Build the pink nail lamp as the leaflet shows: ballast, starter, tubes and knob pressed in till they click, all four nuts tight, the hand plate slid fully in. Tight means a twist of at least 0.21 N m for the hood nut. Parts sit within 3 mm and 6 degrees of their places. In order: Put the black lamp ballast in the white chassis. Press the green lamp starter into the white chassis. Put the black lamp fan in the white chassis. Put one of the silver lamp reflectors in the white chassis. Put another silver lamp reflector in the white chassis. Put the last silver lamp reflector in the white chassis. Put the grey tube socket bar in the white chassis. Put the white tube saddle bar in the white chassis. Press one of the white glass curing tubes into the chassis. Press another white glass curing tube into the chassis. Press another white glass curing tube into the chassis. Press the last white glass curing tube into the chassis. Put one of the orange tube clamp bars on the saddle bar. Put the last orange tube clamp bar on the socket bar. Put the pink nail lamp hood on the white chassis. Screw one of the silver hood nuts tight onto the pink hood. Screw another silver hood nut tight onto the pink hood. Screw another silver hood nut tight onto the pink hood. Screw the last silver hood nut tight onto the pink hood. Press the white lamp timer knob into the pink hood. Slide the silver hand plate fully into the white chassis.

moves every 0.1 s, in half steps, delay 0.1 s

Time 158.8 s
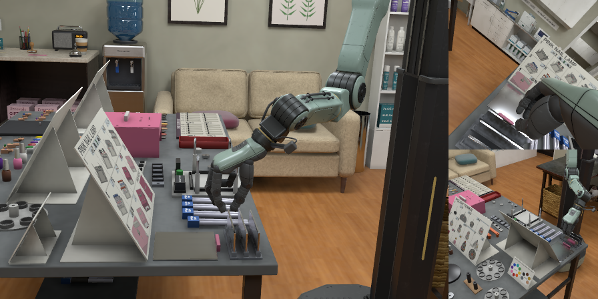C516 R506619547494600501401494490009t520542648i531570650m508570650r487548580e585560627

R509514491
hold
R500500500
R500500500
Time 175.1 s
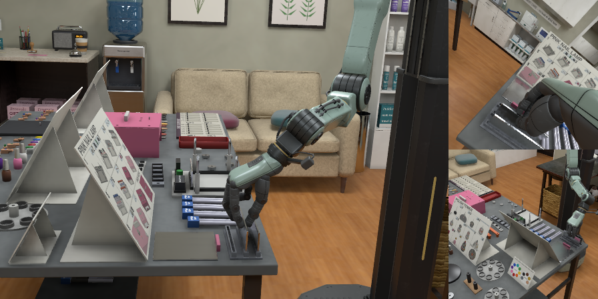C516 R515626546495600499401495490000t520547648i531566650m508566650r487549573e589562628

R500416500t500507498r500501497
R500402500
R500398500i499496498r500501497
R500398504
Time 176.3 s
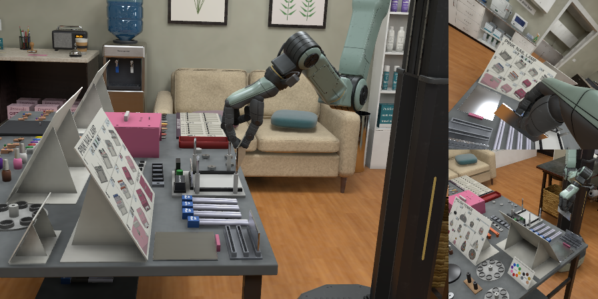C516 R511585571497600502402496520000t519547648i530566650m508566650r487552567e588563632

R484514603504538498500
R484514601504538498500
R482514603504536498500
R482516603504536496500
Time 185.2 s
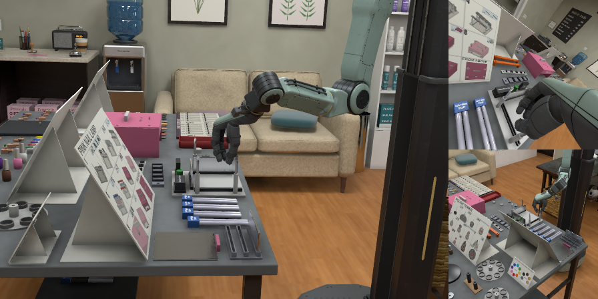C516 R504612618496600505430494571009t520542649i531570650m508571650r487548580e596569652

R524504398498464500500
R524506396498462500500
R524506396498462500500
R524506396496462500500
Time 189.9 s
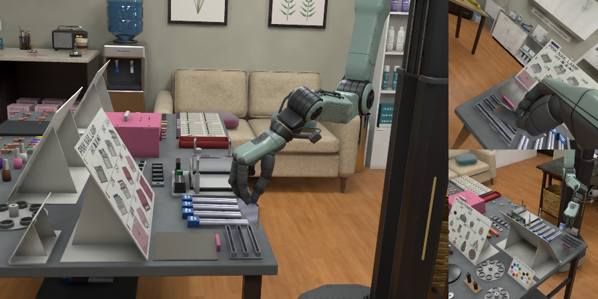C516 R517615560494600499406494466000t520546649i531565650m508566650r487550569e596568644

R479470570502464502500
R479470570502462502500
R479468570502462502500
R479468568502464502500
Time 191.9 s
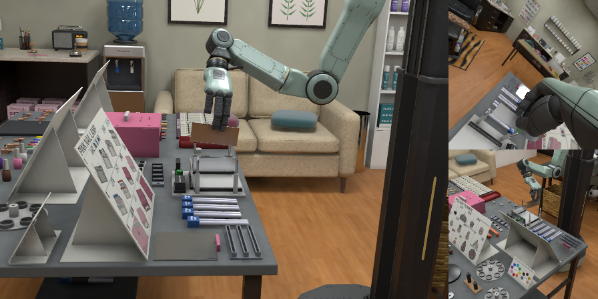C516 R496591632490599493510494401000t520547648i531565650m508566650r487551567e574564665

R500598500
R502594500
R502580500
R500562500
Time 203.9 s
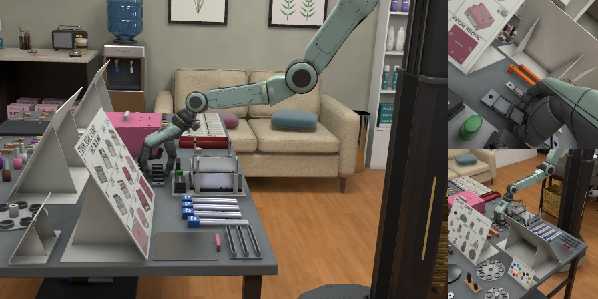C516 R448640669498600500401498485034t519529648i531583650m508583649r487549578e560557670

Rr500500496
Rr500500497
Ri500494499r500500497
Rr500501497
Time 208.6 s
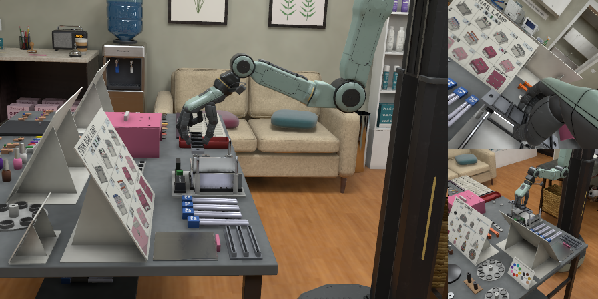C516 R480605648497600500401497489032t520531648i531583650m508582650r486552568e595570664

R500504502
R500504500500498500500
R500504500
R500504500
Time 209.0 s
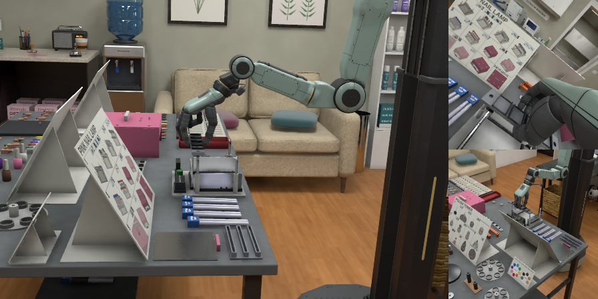C516 R480606648497600500401497488032t520531648i531583650m508582650r486552568e595570664

R500504500
R500506500
hold
R502502500
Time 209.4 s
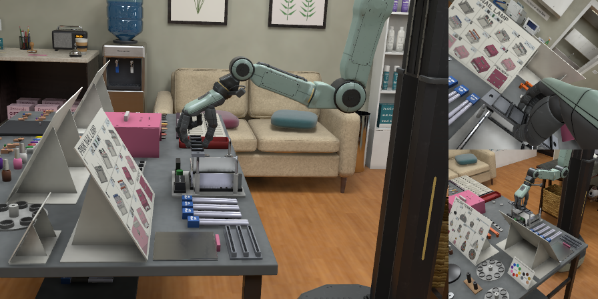C516 R480608648497600500401497488032t520531648i531583650m508582650r486552568e595570664

hold
R500500500
hold
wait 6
R500504500
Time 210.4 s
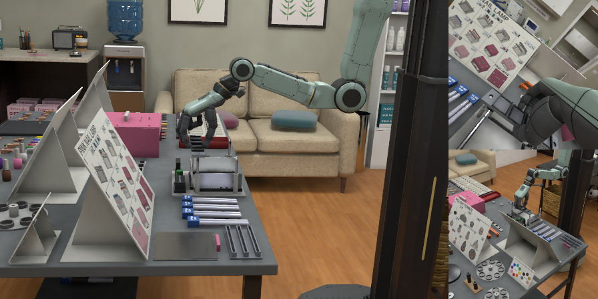C516 R480608648497600500401497488032t520531648i531583650m508582650r486552568e595570664

R500508500t500512497
R500510500502500500500
R500508500
R500506500
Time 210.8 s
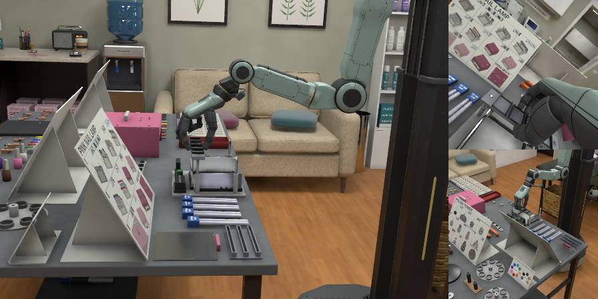C516 R480610648497600500401497488032t520531648i531583650m508582650r486552568e596570664

hold
R500502500
hold
R502502500
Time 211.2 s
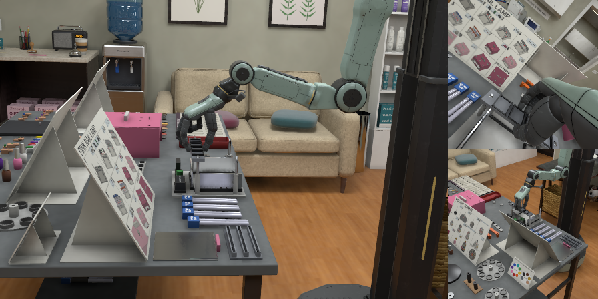C516 R480611648497600500401497488032t520531648i531583650m508582650r486552568e596570664

R502502500
hold
R500502502
R500504500
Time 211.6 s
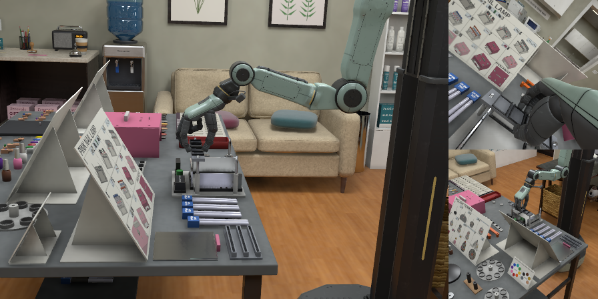C516 R480611648497600500401497488032t520531648i531583650m508582650r486552568e596570664

hold
hold
R500500500
hold
hold
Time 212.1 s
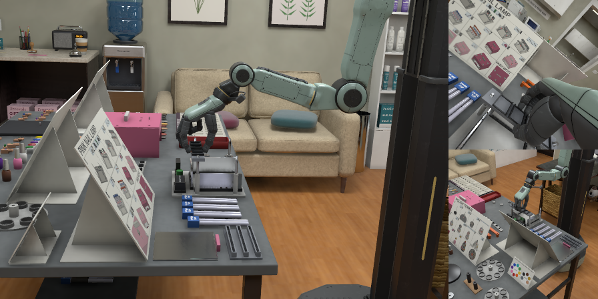C516 R480612648497600500401497488032t520531648i531583650m508582650r486552568e596570664

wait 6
R500498500498500500500
R502496502
R502496502498502502500
Rt501512498i499493498m499494499
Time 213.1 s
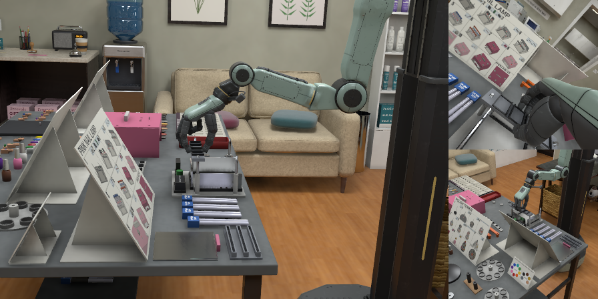C516 R480612648497600500401497488032t520531648i531583650m508582650r486552568e596570664

hold
R500502498502500500500
hold
R502500500
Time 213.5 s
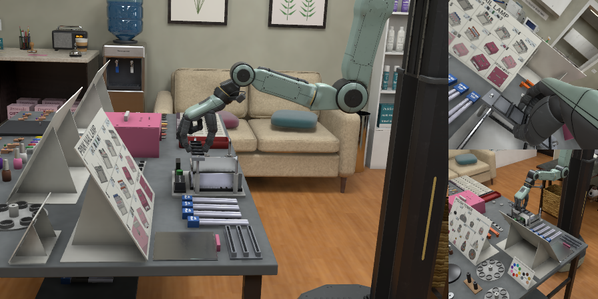C516 R480612648496600500401496489032t520530649i531582649m508582650r486552568e597570664

hold
R502500502502500500500
hold
R500500500
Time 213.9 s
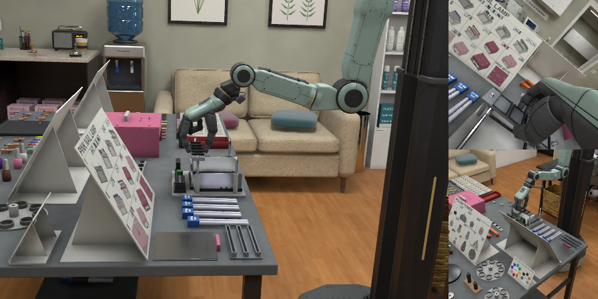C516 R480612648496600500401496489032t520531649i531582649m508582650r486552568e597570664

hold
R500500498
R500500498502500500500
hold
R502500500
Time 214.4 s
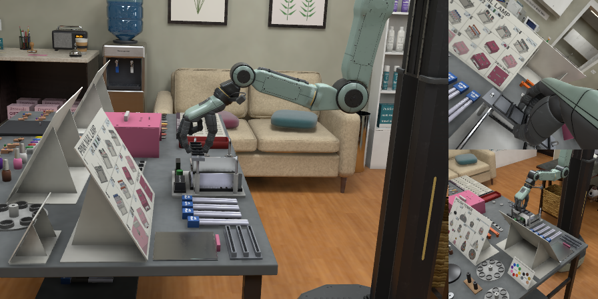C516 R480612648496600501401496489032t520531649i531582649m508582650r486552568e597570664

hold
R502500500504500500500
R500498498506500501500
R500498498504500500500
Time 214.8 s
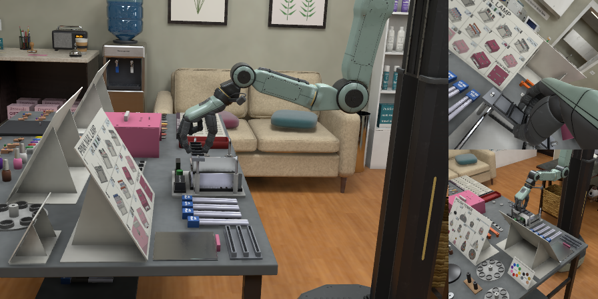C516 R480612648495600503401496489032t520531649i531582649m508582650r486552568e597570664

hold
hold
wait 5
R500498500
R500496502498500498500
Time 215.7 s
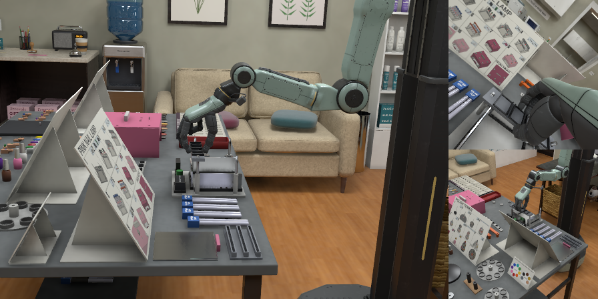C516 R480612648495600504401496489032t520531649i531582649m508582650r486552568e597570663

hold
R500496500498500500500
R500498498
R502502498502500500500
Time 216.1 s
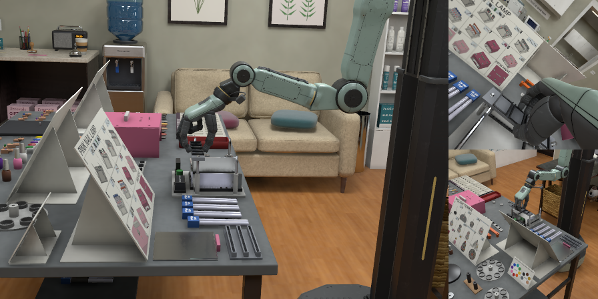C516 R480611648496600503401496489032t520531649i531582649m508582650r486552568e596570663

R502502500
hold
R500500502
R500500502502500500500
R498500500
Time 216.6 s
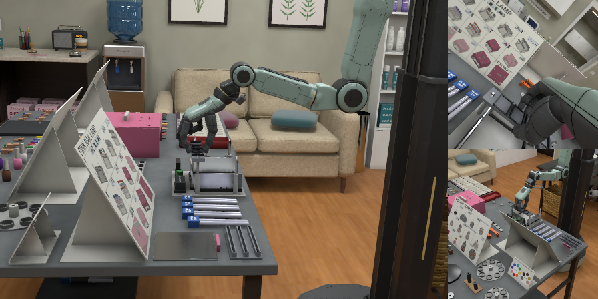C516 R480612648496600504401497489032t520531649i531582649m508582650r486552568e597570663

hold
R500500498
hold
R502500498502500500500
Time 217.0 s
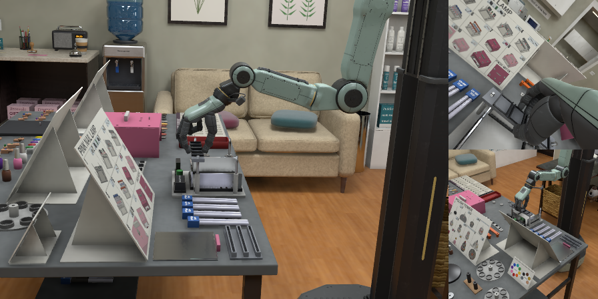C516 R480612648496600505401497489032t520531649i531582649m508582650r486552568e596570663

R502500500
hold
R502500502
R500498500504500500500
R500496496508500501500
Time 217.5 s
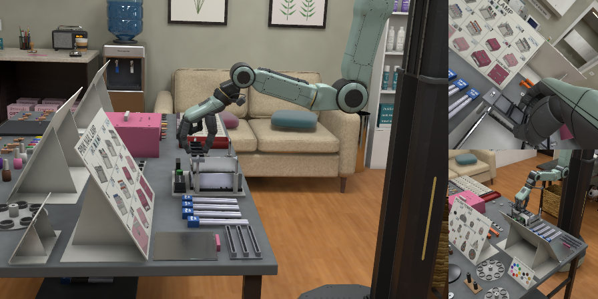C516 R480612648496600505401496489032t520531649i531582649m508582650r486552568e597570663

R500496496506500501500
hold
hold
hold
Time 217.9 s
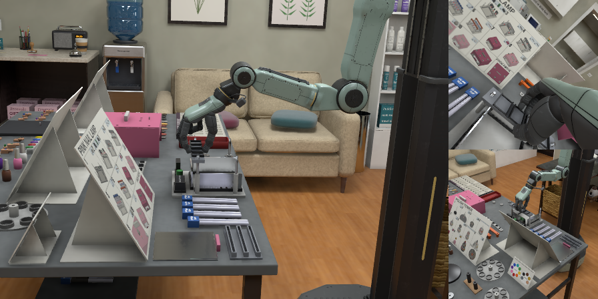C516 R480612648496599509401497489032t520531649i531582649m508582650r486552568e596570663

hold
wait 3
R500514500t500512497i499494499m500494497
R502528500
R502534500500500502500
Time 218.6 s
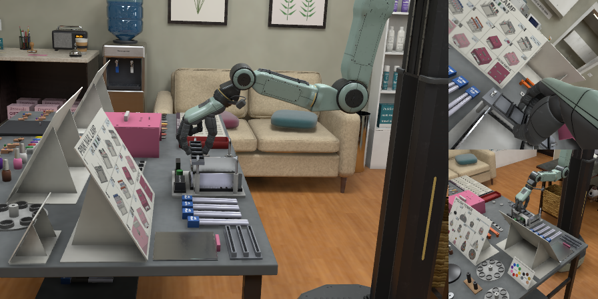C516 R480614648496599509401497488032t519531649i531582650m508582650r486552568e596570663

R502532500
R502524500
R500516500
hold
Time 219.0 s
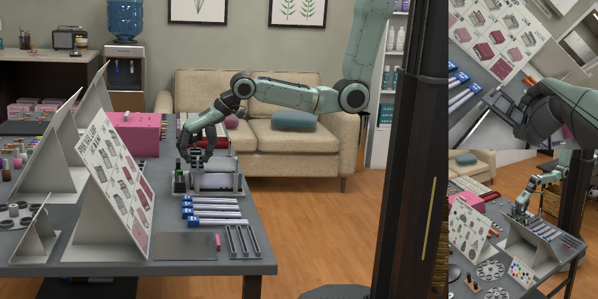C516 R480620648495599509401496488032t519531649i531583650m508582650r486552568e598570663

hold
R502500500
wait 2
R500498500t500509498i500495499m500495499
Rt500503500i500498500m500498500
Rt500499500i500501500m500501500
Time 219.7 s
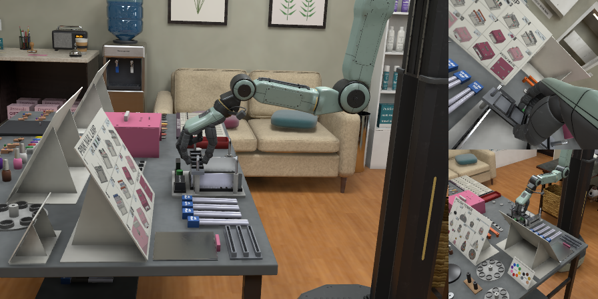C516 R480621648495599509401496489032t519531649i531583650m508582650r486552568e598570663

R500498500
Rt500499500i500501500
Ri500501500m500501500
Rt500499500
Rt500497500i500503500m500503500
Ri500502500
Rt500497500r500498505
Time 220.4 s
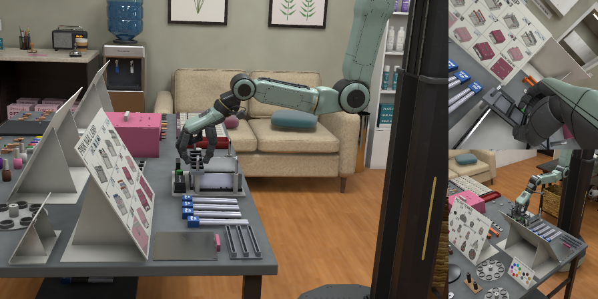C516 R480621648495599509401496489038t519528649i531585650m508585650r486552568e598570663

Rr501497508
Rr501497508
R500498500r500499506
R500486500r500500504
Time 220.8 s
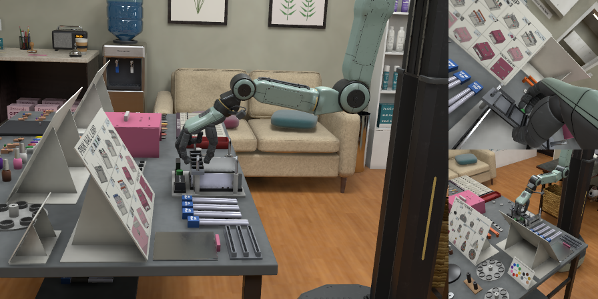C516 R480621648495599509401496489042t519525649i531587650m508587650r487549575e598570663

R498474502
R485464509
R470460519498502500500t500503500i500498500m500498500r500500501
R445456533496502500500t500506500i500495500m500495500
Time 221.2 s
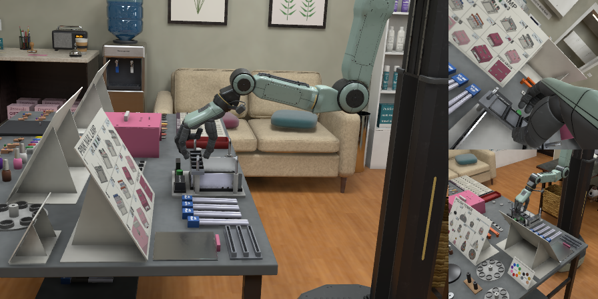C516 R479615649495599509401496489042t519525649i531587650m508587650r487549579e596570663

R423456545496502500500m500495500
R413456550494504499500t500501500i500499500m500499500
R413456552494504499500t500505499i500498500m500498499r500500499
R415456552496504500500t500501500m500498500r500499500
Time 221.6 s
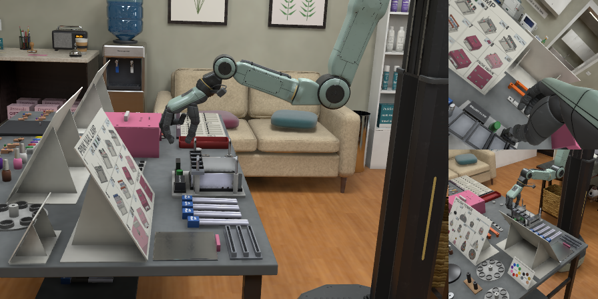C516 R464606658495600505401496491033t519530649i531582650m508582650r487549580e580566664

R415456550496504500500t500503500m500498500r500500499
R419458548t501507498i499496499m500496499r500500498
R423462547498504500500t500499500i500499500m500499500r500500501
R434474538496504502500t500498500m500501500r500500501
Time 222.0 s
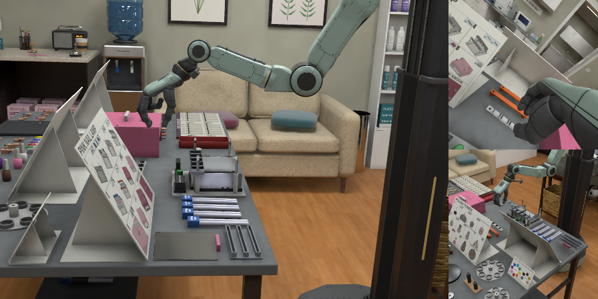C516 R445596669497600502400497493026t520534648i531580650m508580649r487548578e560558668

R449484531m500502501
R468496519
R483506510500502502500
hold
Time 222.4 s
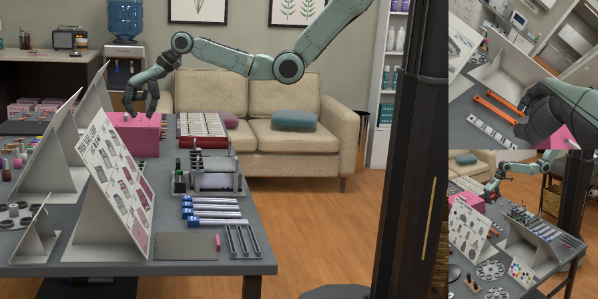C516 R433592676497600500400497495028t519533648i531580650m508581650r487548579e549550672

R500502500500500500500
hold
hold
hold
R500508500e502508500
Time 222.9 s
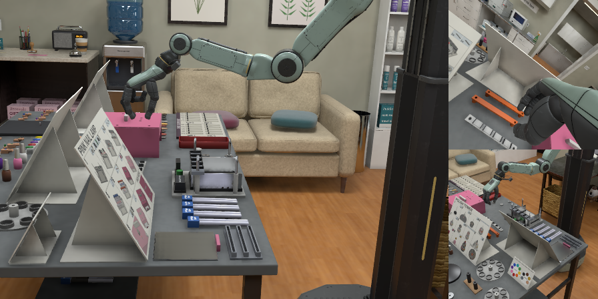C516 R432594676497600500400497495028t519532648i531580650m508581650r487548579e548550672

R500520500e500520500
R500532500e500534500
R500542500e502542500
R500552500e502544500
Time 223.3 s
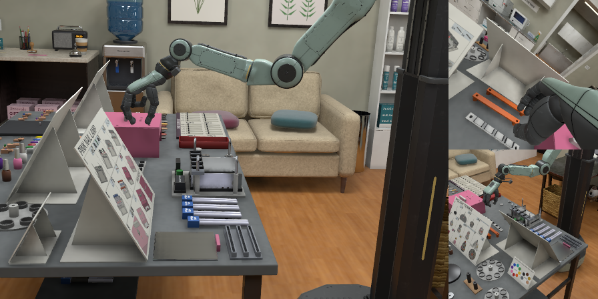C516 R432599676497600500400497495028t519532648i531580650m508581650r487548579e548554672

R500550498e502542500
R500542498e502540500
R500536500e500540500
R500540500e500542500
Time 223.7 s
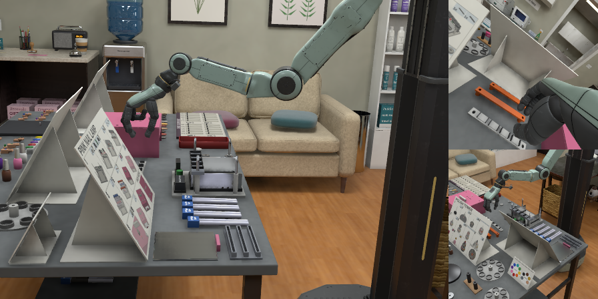C516 R432610676497600500400497495028t519532648i531580650m508581650r487548579e549563672

R500544500e500542500
R500540500e500540500
R500536500e500540500
R500538500e500542500
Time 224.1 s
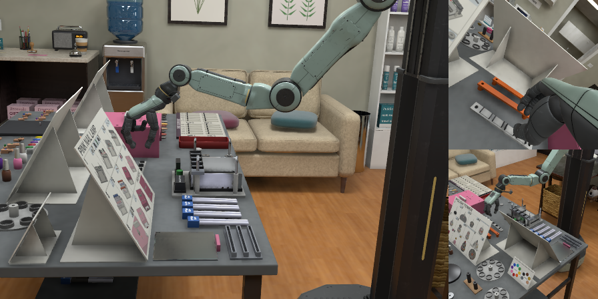C516 R432619676497600500400497495028t519532648i531580650m508581650r487548579e549573672

R500540500e500542500
R500532500e500540500
R500518500e500530500
R500506500
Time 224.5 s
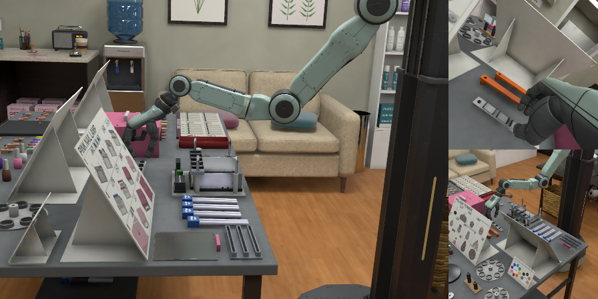C516 R432627676497600500400497495028t519532648i531580650m508581650r487548579e549582672

hold
hold
hold
R500514500
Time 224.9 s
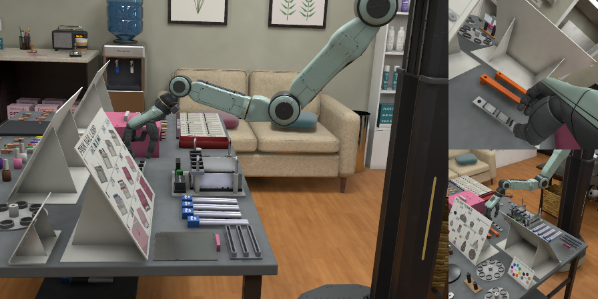C516 R432627676497600500400497495028t519532648i531580650m508581650r487548579e548583672

R500526500
R502526500
R500518500
R500510500
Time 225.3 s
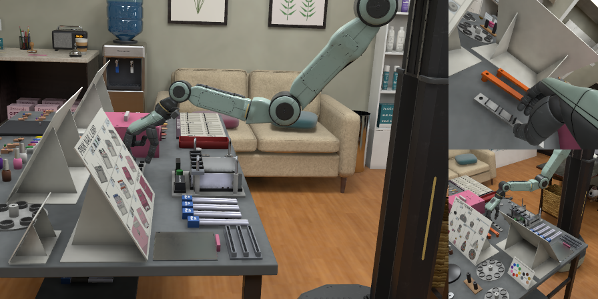C516 R432632676497600500400497495028t519532648i531580650m508581650r487548579e549584672

hold
hold
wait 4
R500508496
R499518490500502500500
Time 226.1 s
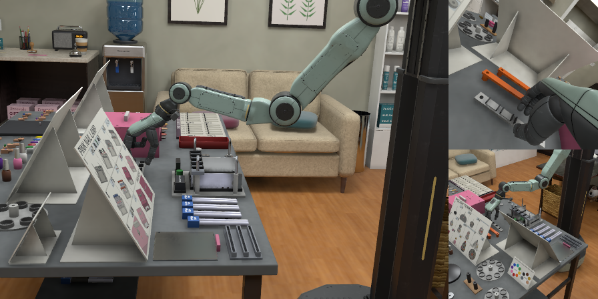C516 R432633676497600500400497495028t519532648i531580650m508581650r487548579e549584672

R499528490
R499530492
R500524496
R500514498
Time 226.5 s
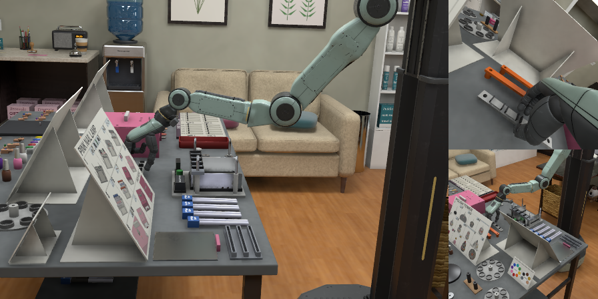C516 R432638674497600500400497496028t519532648i531580650m508581650r487548579e549584671

R500508500
hold
hold
Rt500501501i500499500m500498500
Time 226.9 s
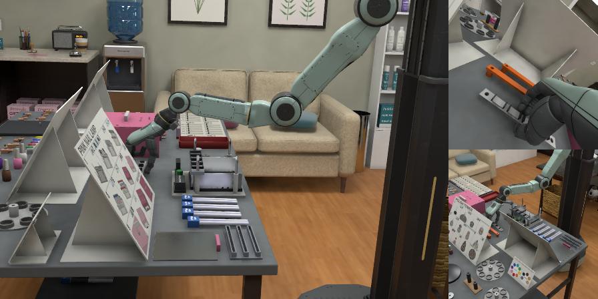C516 R432640674497600500400497496029t519532648i531580650m508581650r487548579e549584671

Rt500504501i500495500m500495500
Rm500494500
Rt500506500i500495500m500494500
Rt500507499i500495500m500494500
Rt500507499i500495500m500494500
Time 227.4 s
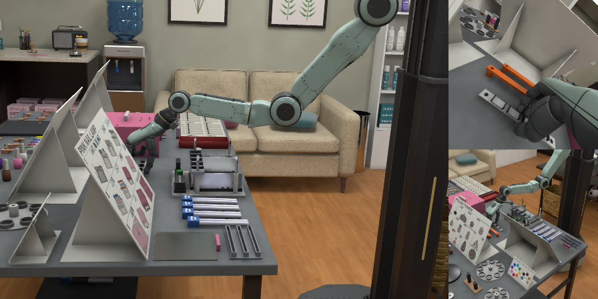C516 R432639674497600500400497496021t519535649i531575650m508575650r487548579e549584671

Rt500504499i500499500m500498499
Rt500508498i499498499m500497498r500500499
Rt501513496i499497498m500496497r500500496
Rt501514496i499495498m500495497
Rm499494498r500500496
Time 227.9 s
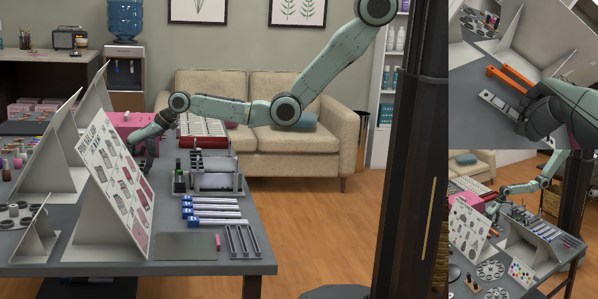C516 R432639674497600500400497496017t519537649i531573650m508573650r487548578e549584671

R500502500r500500497
R500496500r500500497
R500488500r500501497
R500478500
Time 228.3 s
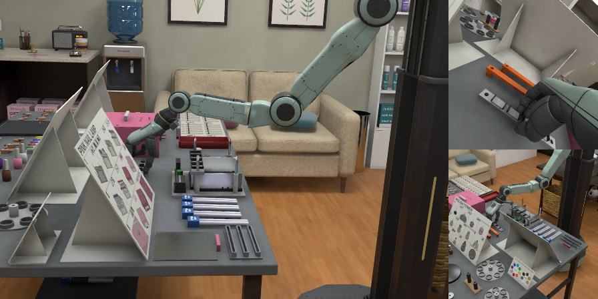C516 R432639674497600500400497496016t519537649i531573650m508573650r487548573e549584671

R500472500t501512497r500501497
R500476500
R500486500i499494498r500501497
hold
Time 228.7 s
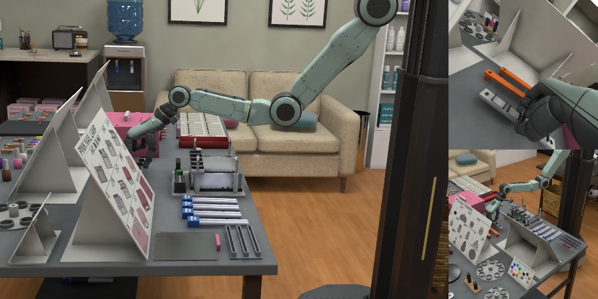C516 R432634674497600500400497496016t519537649i531573650m508573650r487550570e549584671

hold
Rr500502499
hold
hold
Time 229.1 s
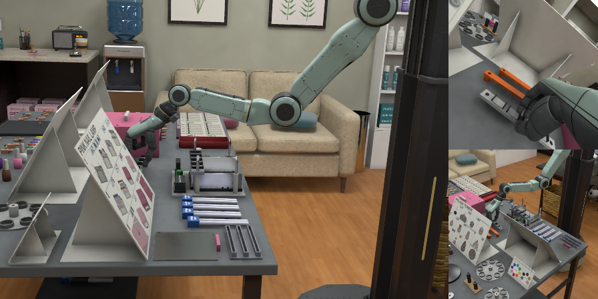C516 R432634674497600500400497496010t520542648i530571649m508571650r486551568e549584671

hold
hold
Rm500496498
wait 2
R500508500
